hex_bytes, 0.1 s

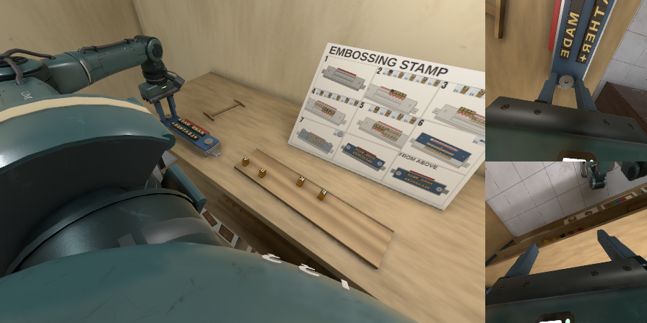R 438 185 -236, 0 100 0, -65 0 76, 110. L -260 397 597, -1 100 -1, -62 -1 -78, 34. Base. Head 49 47. Camera 442, 0 73 68, 100 0 0

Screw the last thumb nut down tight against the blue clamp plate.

8008008008008008000008047FC8028157F257DB02800800800800800
